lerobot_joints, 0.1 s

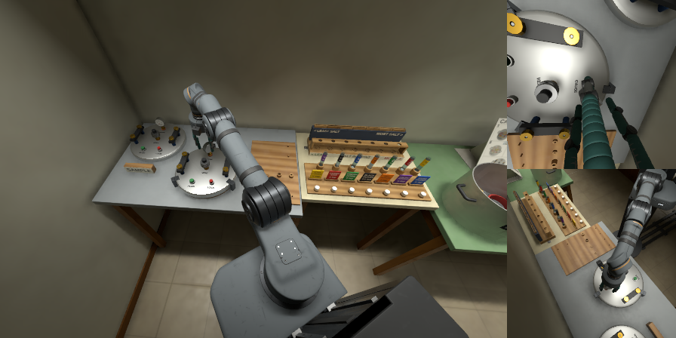R joints 6 -8 73 31 -24 84 -132, 766 0 121, 10 0 -99, 94 34 10, 64. Torso joints 826. Base. Head -28 51. Camera 7 133 834, 55 -29 -78, -47 -88 0
{"j1.pos": 5.8, "j2.pos": -7.6, "j3.pos": 72.7, "j4.pos": 31.0, "j5.pos": -24.3, "j6.pos": 83.6, "j7.pos": -132.0, "grip.pos": 50, "t1.pos": 825.9, "forward.pos": 0.0, "left.pos": 0.0, "turn_left.pos": 0.0, "pan.pos": -28.0, "tilt.pos": 51.1}

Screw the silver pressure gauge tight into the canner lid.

{"j1.pos": 5.5, "j2.pos": -7.1, "j3.pos": 73.1, "j4.pos": 30.0, "j5.pos": -24.5, "j6.pos": 84.1, "j7.pos": -132.1, "grip.pos": 24, "t1.pos": 825.9, "forward.pos": 0.0, "left.pos": 0.0, "turn_left.pos": 0.0, "pan.pos": -28.0, "tilt.pos": 51.1}
